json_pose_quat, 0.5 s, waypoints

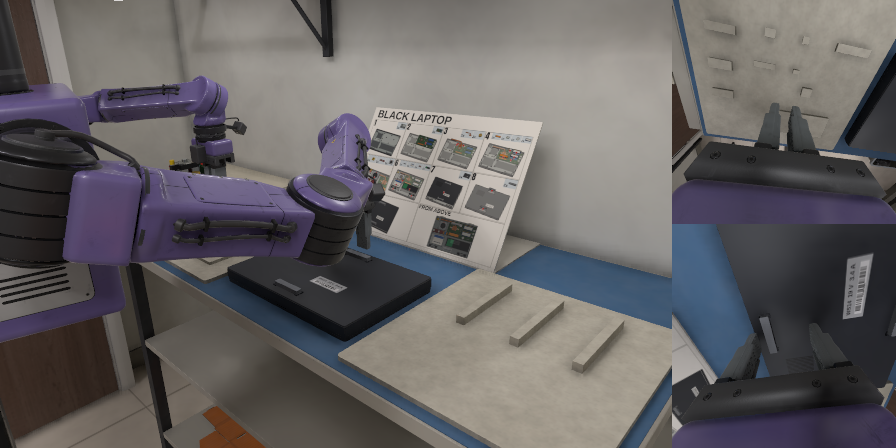R 546 58 54, 1 0 -100, -96 -27 -1, 69. L 392 377 115, 0 0 -100, 26 -97 0, 16. Base. Camera 94 -742 445, 44 83 -35, 87 -48 -4
{"right": {"position": [0.546, 0.058, 0.054], "rotation": [0.003, -0.795, 0.606, -0.004], "gripper": 0.069}, "left": {"position": [0.392, 0.377, 0.115], "rotation": [0.002, -0.992, -0.130, 0.001], "gripper": 0.016}, "base": [0.000, 0.000, 0.000]}

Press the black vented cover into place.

{"right": {"position": [0.481, 0.039, 0.047], "rotation": [0.002, -0.795, 0.606, -0.002], "gripper": 0.068}, "left": {"position": [0.392, 0.376, 0.115]}}
